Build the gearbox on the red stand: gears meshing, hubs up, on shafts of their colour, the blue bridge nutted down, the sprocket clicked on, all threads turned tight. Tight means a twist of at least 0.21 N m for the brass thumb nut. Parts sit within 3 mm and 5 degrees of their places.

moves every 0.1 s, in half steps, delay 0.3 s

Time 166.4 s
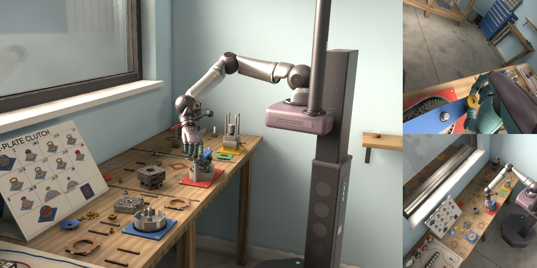C515 R497630633501600500531500405010t511530606i519564607m506545562r490543556l478542551e534542721

Rt502504499i500495499
Rt499498500i499501500
R501498502t499496500i498503500
Rt500493500i499505499m500500501r500499501l500499501
Rt503492500i498505499m500499505r500498504l500498503
Rt504496500i498505499m500499506r500499503l501497504
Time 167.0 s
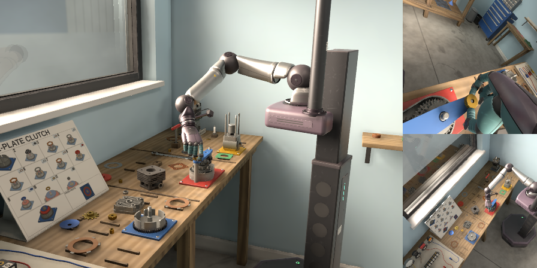C515 R497630632500600500530500405012t511529606i519567608m506545562r490543556l478542551e534542721

Rt505499500i499502500m500500506r500498506l501498506
Rm500500506r500499504
Ri500499500m500499505r500500504
Rm500499504r500500502l500500502
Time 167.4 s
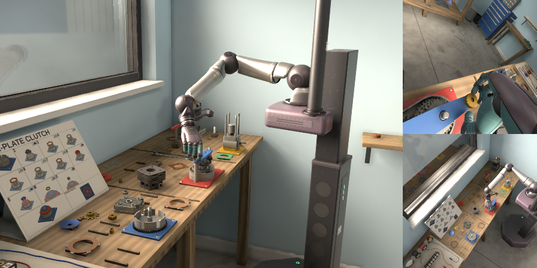C515 R497630633500600500529500404022t514522606i517573607m506545568r490542560l478539555e534542722

Rr500500502
Rr500500502l501500502
Rm500500501r500500502
R503496501501498502500t501499500i500501500
R503486501501494502500t500499500r500499501
